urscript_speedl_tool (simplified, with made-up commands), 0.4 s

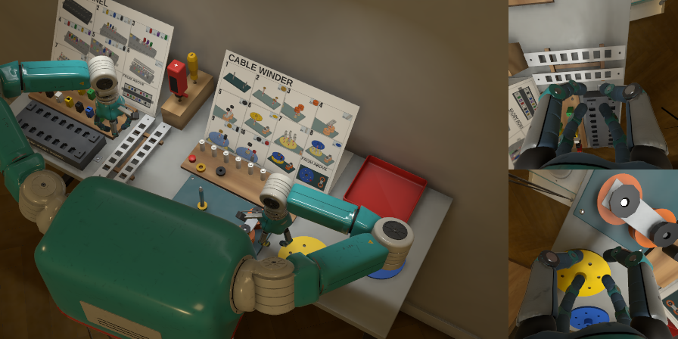R 67 1587 890, 1 100 -1, 68 0 73, 39, tips 0 -26 123, 26 0 123, 0 26 123, -26 0 123. L -372 1490 1178, 0 100 -1, 18 -1 -98, 28, tips 0 21 123, 21 0 123, 0 -21 123, -21 0 123. Base. Camera 1675, 1 82 57, 100 -1 0

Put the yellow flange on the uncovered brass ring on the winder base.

right: speedl(in_tool([-0.167, 0.057, 0.057, 0.00, 0.00, -1.34]), a=5)
right: rq_move(176)
right: set_thumb([0.000, 0.000, 0.000])
right: set_index([0.000, 0.000, 0.000])
right: set_middle([0.000, 0.000, 0.000])
right: set_ring([0.000, 0.000, 0.000])
left: speedl(in_tool([0.000, 0.001, 0.001, 0.00, 0.00, 0.00]), a=5)
left: rq_move(198)
left: set_thumb([0.000, 0.000, 0.000])
left: set_index([0.000, 0.000, 0.000])
left: set_middle([0.000, 0.000, 0.000])
left: set_ring([0.000, 0.000, 0.000])
set_base([0.000, 0.000, 0.000])
